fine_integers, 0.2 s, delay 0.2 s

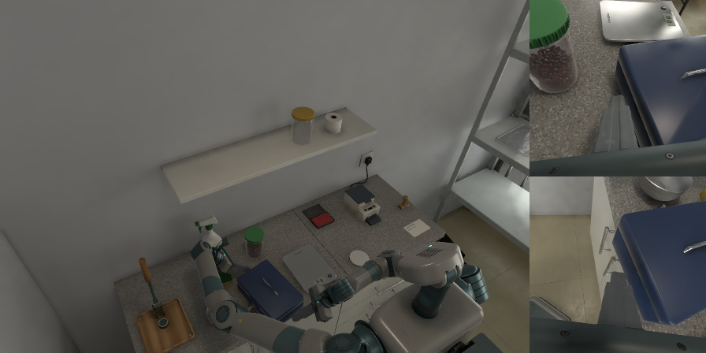R 413 158 49, 30 53 -79, 94 -32 15, 0. L 715 226 56, -18 -69 -70, -97 2 22, 0. Camera -222 669 1500, 66 -37 -66, -49 -87 1
41251,15815,4946,-21964,-16577,-8679,0,71457,22591,5607,17561,-16452,4812,0

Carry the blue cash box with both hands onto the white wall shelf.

41284,15815,4335,-22048,-16374,-8654,0,71276,22611,4921,17548,-16556,4799,2
